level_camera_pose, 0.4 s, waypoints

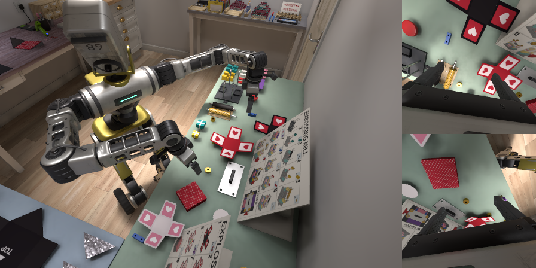R -35 641 466, 23 95 21, -68 0 73, 110. L 239 601 784, 4 100 5, -17 6 -98, 110. Base. Camera 774, 2 72 69, 100 -2 0
R491660366523595521432500573110 L560650446504600505483506402110 B500500500

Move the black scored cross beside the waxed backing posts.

R491660366522595521432500573110 L560650446505600505483506402110 B523498421
